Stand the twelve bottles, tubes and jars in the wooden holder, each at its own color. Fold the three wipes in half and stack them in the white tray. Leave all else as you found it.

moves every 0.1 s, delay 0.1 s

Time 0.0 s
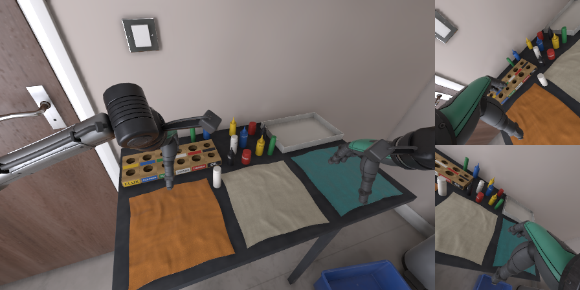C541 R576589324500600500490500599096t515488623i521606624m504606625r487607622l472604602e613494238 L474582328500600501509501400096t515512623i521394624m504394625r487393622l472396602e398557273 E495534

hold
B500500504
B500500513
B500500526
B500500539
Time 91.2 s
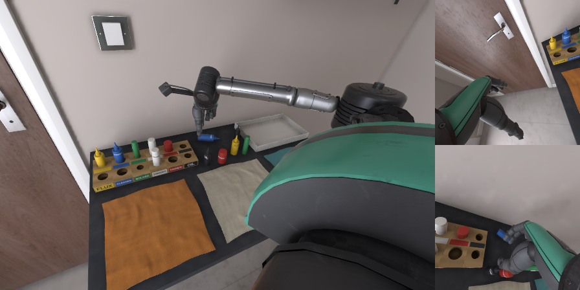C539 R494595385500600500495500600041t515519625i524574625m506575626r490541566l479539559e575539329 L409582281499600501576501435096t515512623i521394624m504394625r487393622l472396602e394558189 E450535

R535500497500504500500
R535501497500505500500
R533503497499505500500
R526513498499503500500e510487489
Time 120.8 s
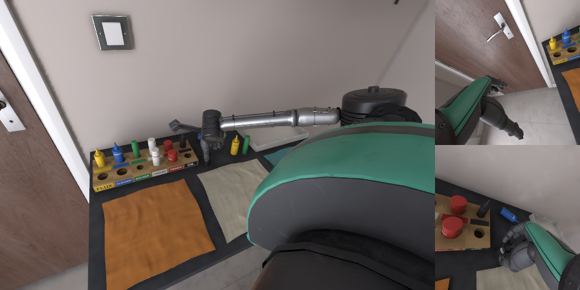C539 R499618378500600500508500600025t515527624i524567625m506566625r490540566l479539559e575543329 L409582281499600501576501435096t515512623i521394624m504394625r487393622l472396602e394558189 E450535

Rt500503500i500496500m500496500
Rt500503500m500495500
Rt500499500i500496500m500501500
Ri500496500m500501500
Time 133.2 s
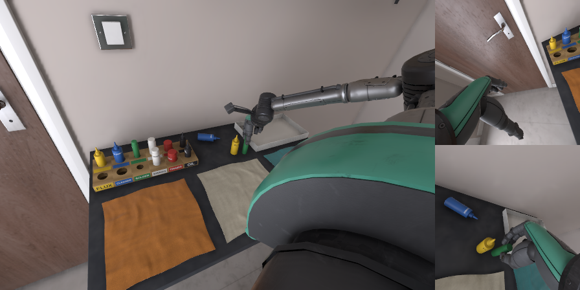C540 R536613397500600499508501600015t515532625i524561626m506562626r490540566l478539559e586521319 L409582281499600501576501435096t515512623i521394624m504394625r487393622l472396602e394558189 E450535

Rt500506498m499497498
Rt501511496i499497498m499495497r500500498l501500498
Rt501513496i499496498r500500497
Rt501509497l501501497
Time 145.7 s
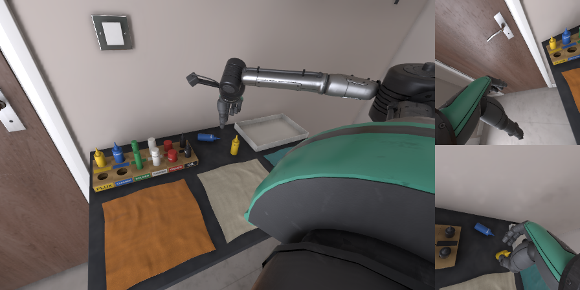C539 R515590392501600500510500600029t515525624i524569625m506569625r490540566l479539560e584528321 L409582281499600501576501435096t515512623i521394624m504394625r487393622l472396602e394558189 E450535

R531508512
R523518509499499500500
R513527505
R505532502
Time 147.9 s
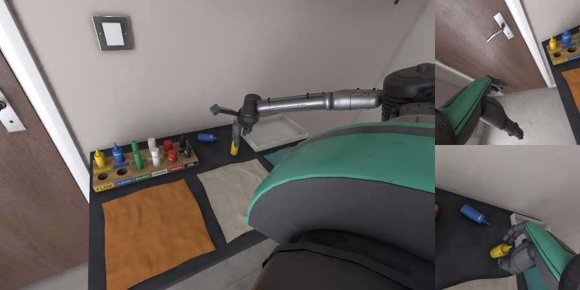C539 R525615396500600500507500600039t515520624i524574625m506574625r490540566l479539560e584530322 L409582281499600501576501435096t515512623i521394624m504394625r487393622l472396602e394558189 E450535

R500505500
R500503500
hold
hold
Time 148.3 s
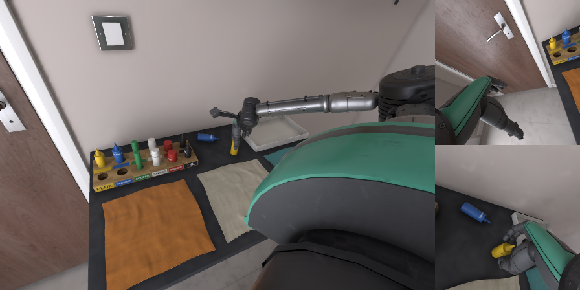C539 R525617396500600500507500600039t515520624i524574625m506574625r490540566l479539560e583531323 L409582281499600501576501435096t515512623i521394624m504394625r487393622l472396602e394558189 E450535

hold
Rt500504500i500495500m500495500
hold
Rm500495500
Rt500503500i500495500m500495500
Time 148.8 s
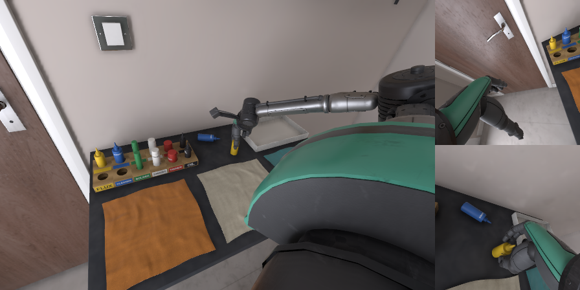C539 R525617396500600500507500600030t516524624i524569625m506569625r490540566l479539560e583531323 L409582281499600501576501435096t515512623i521394624m504394625r487393622l472396602e394558189 E450535

Rm500495500
Rt499503500i500495500m500495500
Rt499503500i500495500m500495500
Rt500498500i500495500m500499499
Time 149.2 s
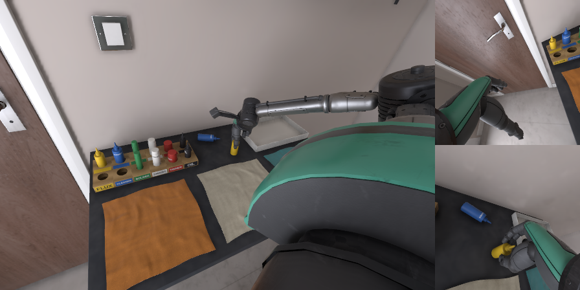C539 R525617396500600500507500600024t515526624i524564625m506564626r490540566l479539560e583531323 L409582281499600501576501435096t515512623i521394624m504394625r487393622l472396602e394558189 E450535

Rt500501500i499500500m500499499
Rt501506499i499499499m500497499r500500499l500500499
Rt501512498i499498499m500495499r500500497l500500497
Rt501509498l501500497
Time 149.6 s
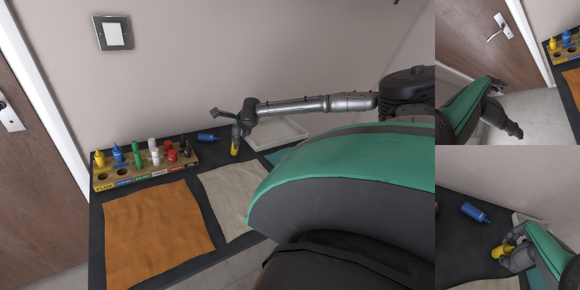C539 R525617396500600500507500600022t515526624i523563625m506563625r490540565l479539559e583531323 L409582281499600501576501435096t515512623i521394624m504394625r487393622l472396602e394558189 E450535

Rt500508498i500496499r500500497
Rm500495498r500500497l501501497
hold
Rr500500497l500500498
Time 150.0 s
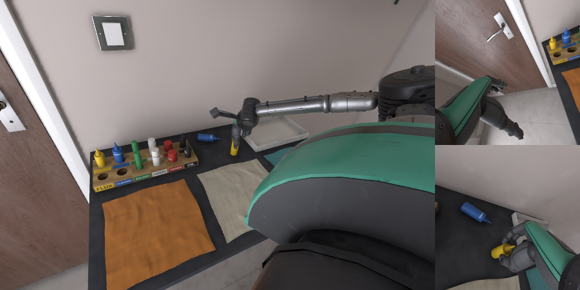C539 R525617396500600500507500600022t515526624i524563625m506563625r490540561l479540555e583531323 L409582281499600501576501435096t515512623i521394624m504394625r487393622l472396602e394558189 E450535

Rt500509498r500500497l500500498
R501497499i499496499m500494498l500500498
R501493498r500501497l500501498
R501485497l500501498
R502476495t500510498
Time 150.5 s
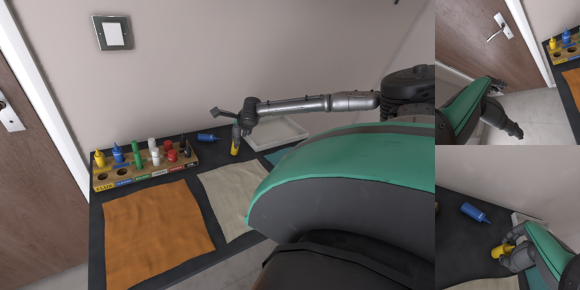C539 R525614395500600500507500600022t515526624i524563625m507563625r490540557l479540552e584529321 L409582281499600501576501435096t515512623i521394624m504394625r487393622l472396602e394558189 E450535

R503469493m499494498r500501499l500501499
R503465492
R503465493r499502499
R503465493t500511498i499495499
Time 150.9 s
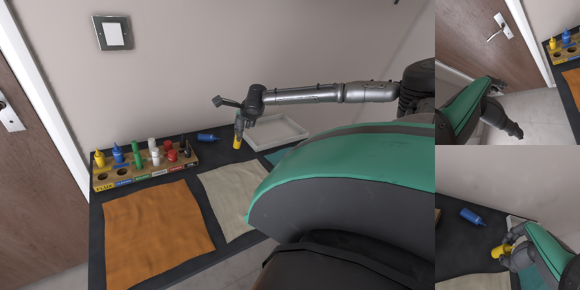C539 R526602393500600500507500600022t515527624i524563625m506563625r490541556l478541551e588523317 L409582281499600501576501435096t515512623i521394624m504394625r487393622l472396602e394558189 E450535

R502466492
R499466491t500511497
R491472491500501500500
R480481489500502500500e498508505
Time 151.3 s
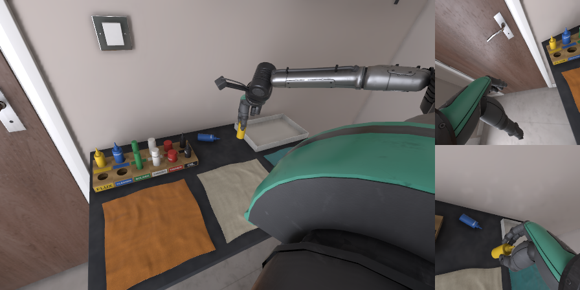C539 R527588389500600500507500600021t515527624i524563626m506563626r490542556l478541551e590519313 L409582281499600501576501435096t515512623i521394624m504394625r487393622l472396602e394558189 E450535

R471490488500502500500
R467497489499502500500
R466500489499503500500
R466500488500503500500
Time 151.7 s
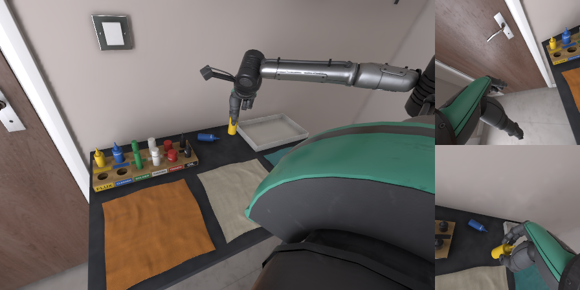C539 R515584385500600500510500599021t515527624i524563626m506563626r490542556l478541551e586525319 L409582281499600501576501435096t515512623i521394624m504394625r487393622l472396602e394558189 E450535

R466500488500503500500
R466500488500502500500
R466501489500502499500
R466500489500503499500
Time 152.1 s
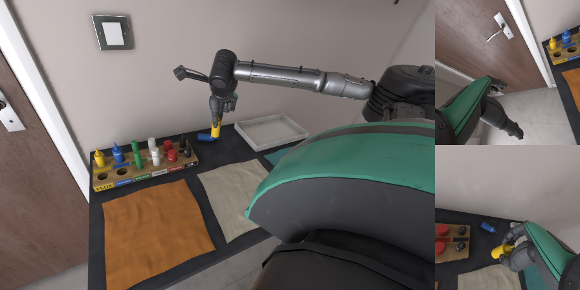C539 R501584380500600500514500599021t515527624i524563626m506563626r490542556l478541551e577536328 L409582281499600501576501435096t515512623i521394624m504394625r487393622l472396602e394558189 E450535

R466500488500503500500
R466500488500502500500
R467500488500502500500
R467500488500503500500
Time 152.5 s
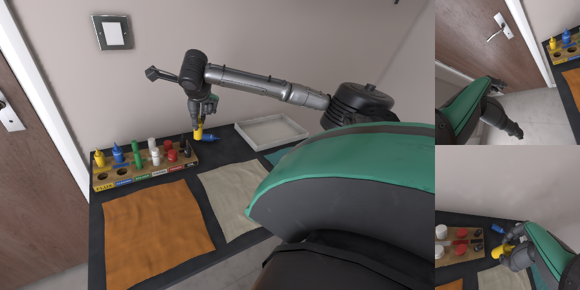C539 R485584374501600500519500598021t515527624i524563626m506563626r490542556l478541551e564547334 L409582281499600501576501435096t515512623i521394624m504394625r487393622l472396602e394558189 E450535

R466500488
R466500488501502499500e463514508
R467500489501503499500t499510498m500493497
R467500489
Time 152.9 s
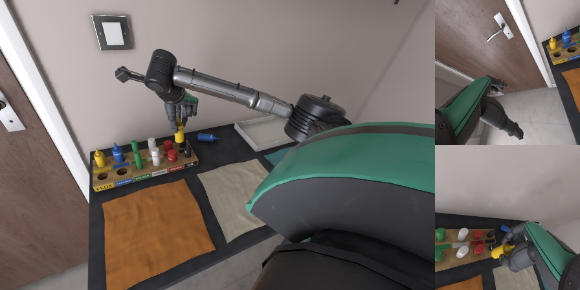C539 R472584370501600501522499598021t515527624i524563626m506563626r490542556l478541551e548553338 L409582281499600501576501435096t515512623i521394624m504394625r487393622l472396602e394558189 E450535

R467500488500502500500
R466499488500503501500
R467500488500503500500e465497501
R467500488501502500500e467487502
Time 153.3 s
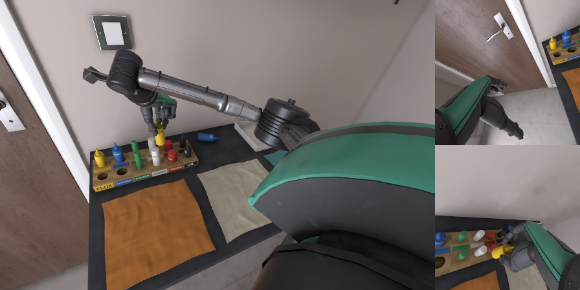C539 R458584365501600500526499597022t514526624i523562625m506563625r490542556l478541551e532556338 L409582281499600501576501435096t515512623i521394624m504394625r487393622l472396602e394558189 E450535

R467499489501502500500e468485500
R467499489500503500500t501512497i500497499e467488498
R467499489e466489496
R467500488500502500500e466492493
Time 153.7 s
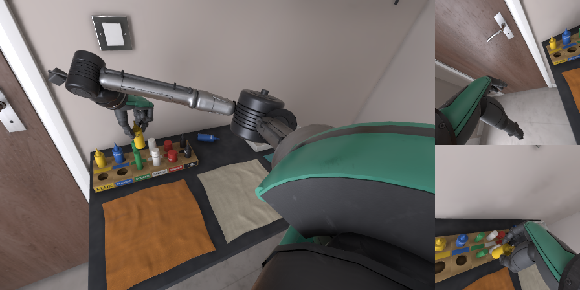C539 R444584361502600501529499596021t514526624i524562625m506563625r490542556l478541551e518550338 L409582281499600501576501436096t515512623i521394624m504394625r487393622l472396602e394558189 E450535

R467499488500503501500e466492491
R467499488500503501500e466492489
R467500488500502500500e466490487
R467500489501502500500e466490485
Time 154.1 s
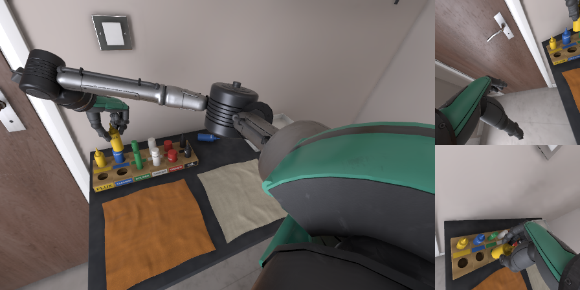C539 R428584355502600500533499594021t514527624i524563625m506563625r490542556l478541551e503547333 L409582281499600501576501436096t515512623i521394624m504394625r487393622l472396602e394558189 E450535

R471507490501502500500e470496484
R476518491500502500500e476505484
R485526494e485508489
R494532498e494513494
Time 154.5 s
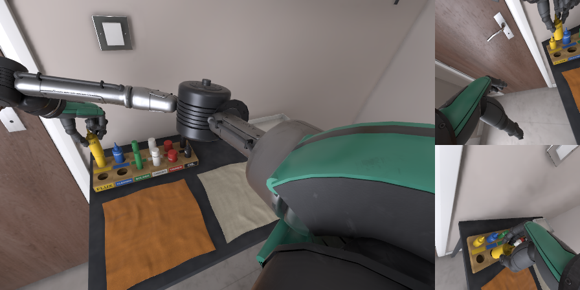C539 R418591351503600500536498593021t514527624i524563625m506563625r490542556l478541551e493547327 L409582281499600501576501435096t515512623i521394624m504394625r487393622l472396602e394558189 E450535

R499533500
R500532500
R501527500
R501519500
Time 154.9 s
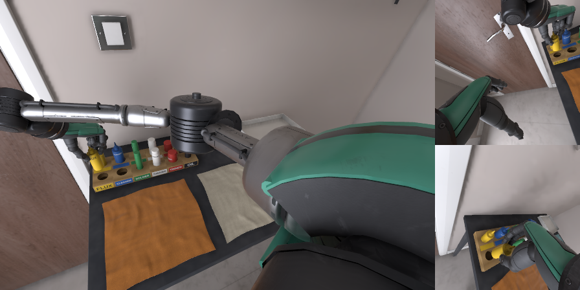C539 R417603351503600500536499593021t514527624i524563625m506563625r490542556l478541551e493553325 L409582281499600501576501435096t515512623i521394624m504394625r487393622l472396602e394558189 E450535

R500510500
hold
hold
hold
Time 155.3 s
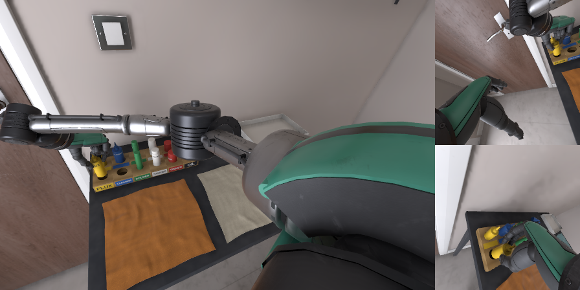C539 R417607351503600501536499593021t514527624i524563625m506563625r490542556l478541551e493555325 L409582281499600501576501435096t515512623i521394624m504394625r487393622l472396602e394558189 E450535

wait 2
R501501500500500501500
R502502500500500503500
R502503500500500503500t502511498i499496499
R500504500
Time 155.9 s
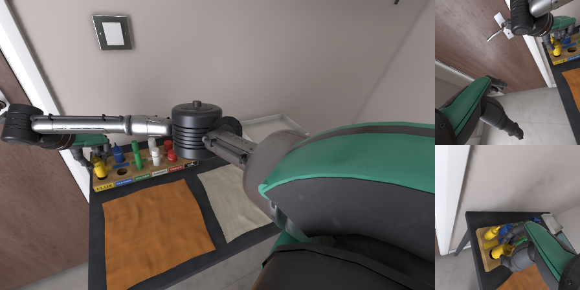C539 R418607352500600501536499593021t515527624i524563625m506563625r490542556l478541551e495555326 L409582281499600501576501435096t515512623i521394624m504394625r487393622l472396602e394558189 E450535

R500505500
R500504499
R500504500
R500504500
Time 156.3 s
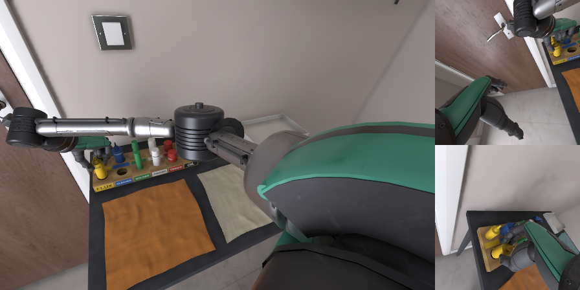C539 R418610352499600501536500593021t516527625i524563625m506563625r490542556l478541551e495556326 L409582281499600501576501435096t515512623i521394624m504394625r487393622l472396602e394558189 E450535

R500505500
R500505500t499511497
R500505500
R500505499
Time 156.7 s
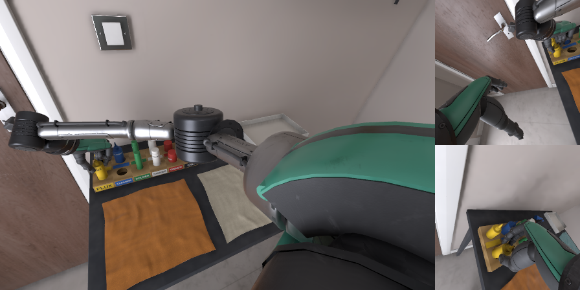C539 R418612352500600500536500593021t515527624i524563625m506563625r490542556l478541551e494557325 L409582281499600501576501435096t515512623i521394624m504394625r487393622l472396602e394558189 E450535

R500505499
R501505500
R501505500
R500505500
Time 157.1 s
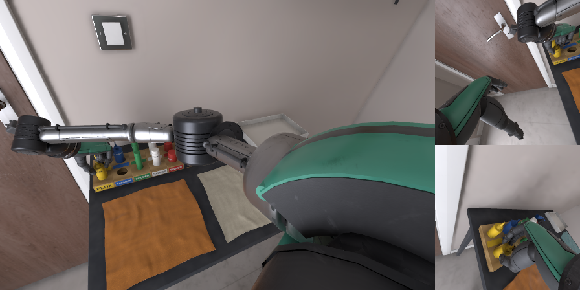C539 R418614352499600501536500593021t515527624i524563625m506563625r490542556l478541551e494558325 L409582281499600501576501435096t515512623i521394624m504394625r487393622l472396602e394558189 E450535

R500499500
hold
R500500500
hold
